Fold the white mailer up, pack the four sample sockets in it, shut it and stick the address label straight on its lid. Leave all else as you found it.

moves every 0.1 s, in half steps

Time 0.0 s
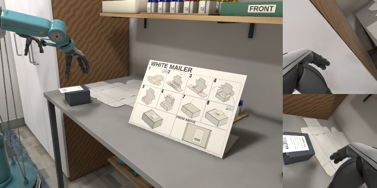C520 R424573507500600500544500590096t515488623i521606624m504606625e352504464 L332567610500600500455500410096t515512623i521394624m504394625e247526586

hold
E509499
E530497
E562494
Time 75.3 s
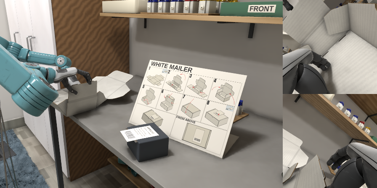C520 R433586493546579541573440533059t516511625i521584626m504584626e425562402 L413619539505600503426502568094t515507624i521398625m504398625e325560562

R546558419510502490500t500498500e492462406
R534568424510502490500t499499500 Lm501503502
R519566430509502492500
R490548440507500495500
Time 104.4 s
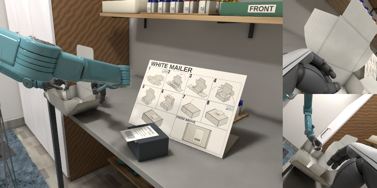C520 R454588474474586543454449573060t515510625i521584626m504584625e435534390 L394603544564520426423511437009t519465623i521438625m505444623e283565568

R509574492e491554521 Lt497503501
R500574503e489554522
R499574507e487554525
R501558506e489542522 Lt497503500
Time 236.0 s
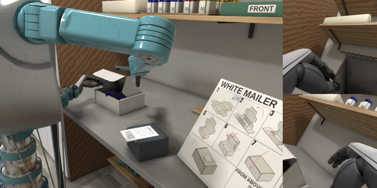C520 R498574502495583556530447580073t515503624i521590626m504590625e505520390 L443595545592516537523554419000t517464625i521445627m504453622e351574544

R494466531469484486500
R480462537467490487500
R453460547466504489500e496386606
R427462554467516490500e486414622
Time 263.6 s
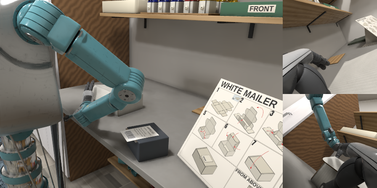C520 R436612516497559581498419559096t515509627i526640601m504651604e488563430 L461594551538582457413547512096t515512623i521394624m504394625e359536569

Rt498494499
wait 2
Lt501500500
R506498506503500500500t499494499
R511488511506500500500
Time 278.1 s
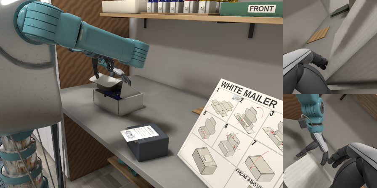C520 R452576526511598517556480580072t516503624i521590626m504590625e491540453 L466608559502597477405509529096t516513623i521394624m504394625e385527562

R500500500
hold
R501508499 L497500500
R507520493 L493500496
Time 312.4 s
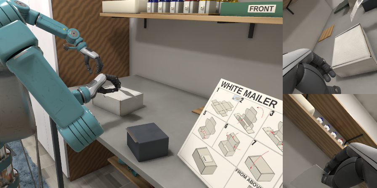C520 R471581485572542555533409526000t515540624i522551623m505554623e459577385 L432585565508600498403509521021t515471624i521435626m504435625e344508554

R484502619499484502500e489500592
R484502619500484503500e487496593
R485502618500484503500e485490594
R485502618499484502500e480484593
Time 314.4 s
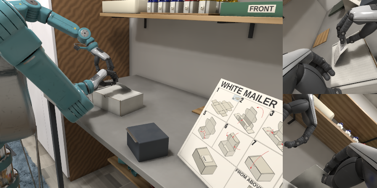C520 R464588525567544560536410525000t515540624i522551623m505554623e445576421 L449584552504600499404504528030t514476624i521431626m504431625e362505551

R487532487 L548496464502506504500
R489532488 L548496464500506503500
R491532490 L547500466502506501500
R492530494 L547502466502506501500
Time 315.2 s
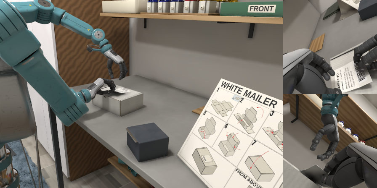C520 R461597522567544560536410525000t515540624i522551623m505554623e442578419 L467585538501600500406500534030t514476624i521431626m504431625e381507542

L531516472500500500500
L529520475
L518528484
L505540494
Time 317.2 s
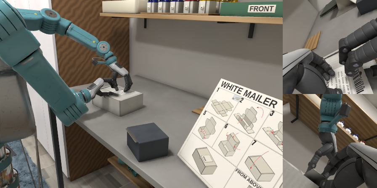C520 R461597522567544560536410525021t513529624i521563623m506566622e442578419 L473600533501600501406500534031t516477625i521431625m504431625e388518537

Rt503509499i502503501 Lt498495499
Rt503510500
Ri500499500
Rt502506499 Lt498494499m500498501
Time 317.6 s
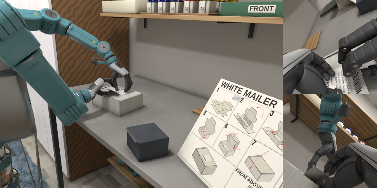C520 R461597522567544560536410525016t515536624i523566624m506567623e442578419 L473600533501600501406501534031t516477625i521431625m504431625e388518537

Rt502505499 Li500499501
hold
Lt498493499
Lm500498502
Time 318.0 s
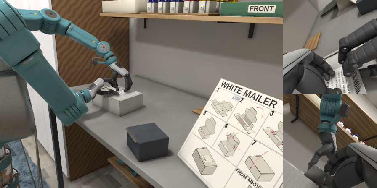C520 R461597522567544560536410525014t515538624i523566624m506567623e442578419 L473600533501600500406501534029t515475624i521431625m504431625e388519537

R500500500
R494500495 Lt499496500i500498501
R489500488 Lt499497500
R486498486 Lt499498500m500497502
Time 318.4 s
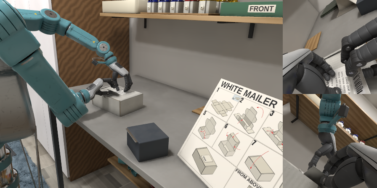C520 R461597520567544560536410525016t516536625i523566624m506567623e442578418 L473599533502600500406502534027t515473624i521432626m504432625e388519537

R483496483 Li500496500m500496501
R478494482 Lt499499500
R477494481
R478494482 Lt498500499
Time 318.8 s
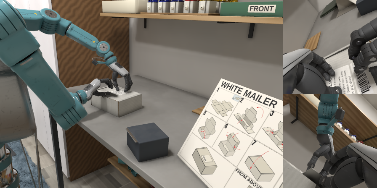C520 R458597517567544560536410525017t517535625i523566624m506567623e441580416 L473599533501600500406501534027t516473624i521430625m504431625e388518537

R481496482e503504487 Lt497501499
Lt497502500m499496502
hold
Ri499500501m499500501 Lt498503501i499498501m499495502
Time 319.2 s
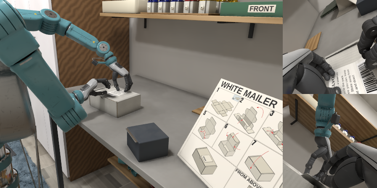C520 R455596515567544560536410525012t517540624i523566624m506567623e442580414 L473599533502600500406502534027t515473623i521430625m504431625e388519537

Ri499501501m499500502
Ri499501501m499500502 Lt498504501
R502502501 Lt498505501
hold
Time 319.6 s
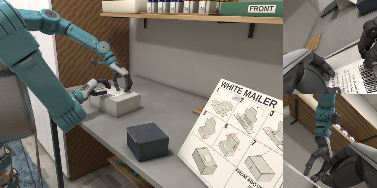C520 R455596515567544560536410525012t517541623i522567625m505567625e442580414 L473599533502600500406502534027t515473624i521431625m504431625e388519537

R497502497 Lt499506501m500495502
R495502493
R492502491 Lt499507501i500498500
R494500492 Lt499508502
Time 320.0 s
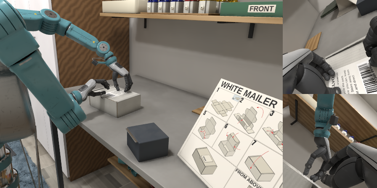C520 R453596513567544560536410525012t517541623i522567625m505567625e442581413 L473599533502600500406502534027t515473624i521431625m504431625e388519537

hold
R500502500 Lt499509502m500495502
hold
Lt499510501i500501500
hold
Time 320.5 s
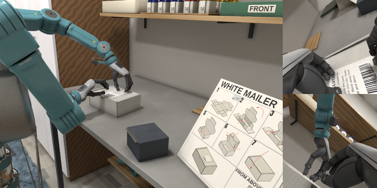C520 R453596513567544560536410525012t517541623i522567625m505567625e441581412 L473599533502600500406501534029t515474624i521430625m504431625e388519536

Lt498511501i500502500m500495502
hold
R502502504
R503504505 Lt498510501
Lm500494502
L490524502500502503500
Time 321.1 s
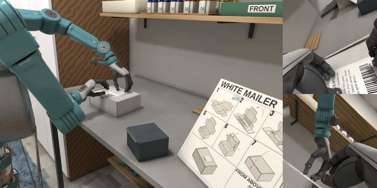C520 R453596513567544560536410525012t517541623i522567625m505567625e441581413 L473599533502600501406501534030t515476624i521430625m504431625e388519536

hold
hold
R504482485497498503500t498488501i500497500m500497500 Li501502500
R510464472492494506500
R518470478483490512500
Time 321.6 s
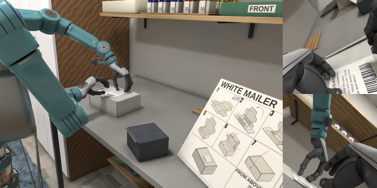C520 R454592509564548560538413530019t515531624i522565625m505565625e445581408 L473599533502600501406501534030t515476624i522432626m504430625e388519537

R524486494474484515500
R526494503472482515500t500499500e550482477
R526496503470482517500e552476484 Lt499508501i499500500
R526498503472482518500
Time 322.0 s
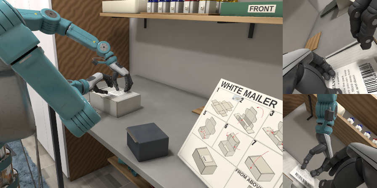C520 R459591509549567555543426552020t515529624i522564625m505564625e454578403 L473599533502600501406501534031t515477624i521432625m504430625e388519537

R525498505471482520500
R526498506471482520500 Li500499500
R526498506472480518500 Lt499507501m499496502
R525500505472480518500 Lm499496501
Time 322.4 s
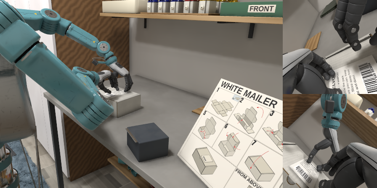C520 R463591509533583546543444571020t515529624i522564625m505564625e464572402 L473599533502600501406501534031t515477624i521432625m504430625e388519537

R526498506469482518500 Li500499500
R526500506469482518500e550446515
R526500506471482520500 Li500499500
R529508509471482520500 Lt500507501
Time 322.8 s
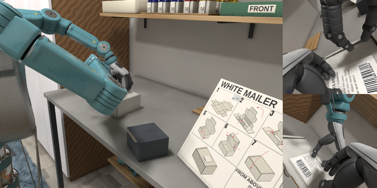C520 R468591509517594530539466586020t515529624i522564625m505564625e474561404 L473599533501600501406501534031t515476624i521431625m504430625e388518537

R531518513472484518500 Lt500506501
R526532516483488512500 Li500499500m500497502
R519544518492494506500
R513546513
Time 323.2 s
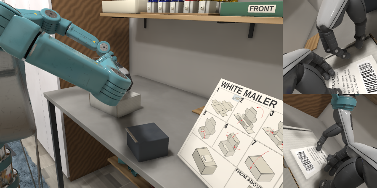C520 R472598512508598520534479592020t515529624i522564625m505564625e476556408 L473599533501600501406501534031t515477624i521430625m504430625e388518537

R505538507 L493522502
R502524501 L496516502m500498502
L499508504499502502500
L502506507t500504501i500501500m500498501
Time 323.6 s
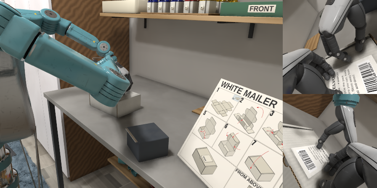C520 R472599512508598520534479592020t514530624i522564625m505564625e475557409 L473599533501600501406501535036t515481625i521430625m504430626e388519537

L502508507t500501500m500498501
L494508498t500496499
Rt502498501 L484508484t500495499m500499500
L478508476t500495499
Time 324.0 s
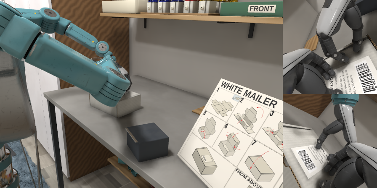C520 R472599513508598520534479592020t514530624i522564625m505564625e475557409 L471599531502600501406501535033t515478625i521431625m504429626e387517537

L475508474
L475506477
Rt501498502 L475506474i500499500m500501500
Rt501498502 L475506474
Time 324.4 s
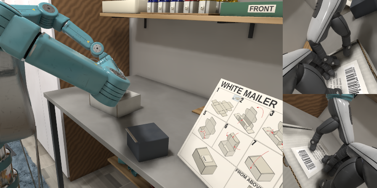C520 R472599512508598520534479592017t514531624i522561624m504563625e475557409 L467600527502600501406502534031t515476624i520431625m504429626e385512539

Rm499502501 L473506470
Rt503496502i499505502 L471506466m500501500
Rt504494501i499509502 L469506459500506503500
Ri499513503 L467506455
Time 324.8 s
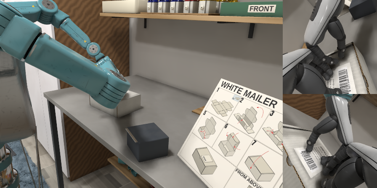C520 R471599512509597523531476592010t511534624i521552623m503565626e475558407 L463600524500600500405500531033t515476624i517426625m504430625e385507539

Rt507492502i499517503m501499500 L464506452i504505500
Rt507491502i499521503 L469506456i505507500
Rt508490502i499525503m501500499 Li506509500m501501500
Rt508488502i499528503 L479506462i507510500
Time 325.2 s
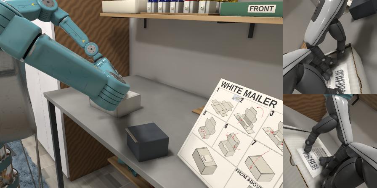C520 R470599511509596525530473592008t513534623i521550622m504564625e475559406 L461600523499600498404499528033t515476624i516425625m504430625e386504538

R502500501500500500500t508490503i499529505m500498500 L502500501500500500500i507511500
Rt508489503i499530504 Li507512500
R502502507i498523502 Li505510500
Li503506500
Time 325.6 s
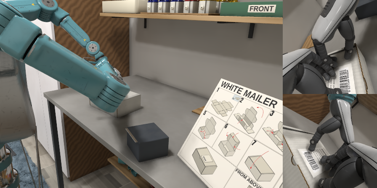C520 R469599511510596527528471592020t518531625i521569626m504562625e475559404 L462598525499600497403500524029t515476624i522433626m505431625e386504538

Rt503492502i499512501
Rt502493502i499510501 L489510485i502504499
R509498495i500509501 Li502503499
R512488479t501493501i500508500 Li502502499
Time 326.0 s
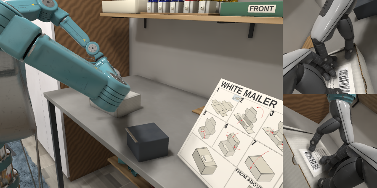C520 R469599510510596526528472592022t519529626i521569627m504562625e476559404 L462599524499600497403500525028t515476624i523434625m505431625e385504538

R500480466502510501500i500506500 Li502501499
R473480464510514498500t497500500i500503500 Li501500500
R440492466515520494500t497506499i500497500 Li500498500m500499500
R424500473521524494500t497507498i500490499 Li498496501
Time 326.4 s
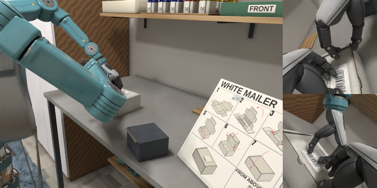C520 R462596503515593532537464586024t516528626i521572627m504562625e473564398 L461600523499600498404499528028t515476624i524435625m505431625e386504538

R419510482525524492500i500489499e435566490 Li497496500
R424522489526522490500e429562495
R442538501527516489500e430554494
R463556513527510486500e437544494
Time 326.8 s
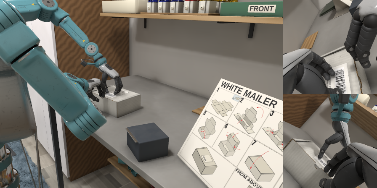C520 R449601502527585546545447572015t515532624i521562626m504562625e459576396 L461600523499600498404500528030t515476624i521431625m505431625e386504538

R476568522526504485500e446534499 L503502500500504500500
R484572526526500485500e451528506 L508506499503510500500
R494558526520498488500 L511510499504514498500
R505536525512498492500 L511512499505516497500
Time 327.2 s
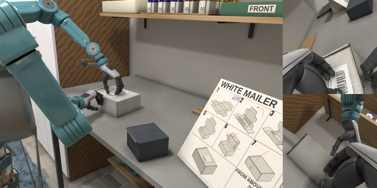C520 R446613508534573559539432562015t515532624i521562626m504562625e449582397 L463600523500600500406500535031t516478624i521431625m505432625e386506538

R510516519 L502514494504512498500m499499501
R508506509 L490512487i500499501
L481512476500504500500t499497500
Rm499504501 L476512475i500499501m500498501
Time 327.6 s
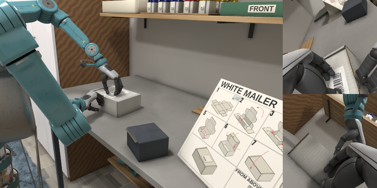C520 R447614509535572560538431561014t515532624i521562626m504559624e448582399 L461600520502600502408501539029t514475624i521431625m504431625e385506538

L475512474t500498500
R507502504m499505502 L475512474
Rm500506502 L480512481
L488512490t501501500
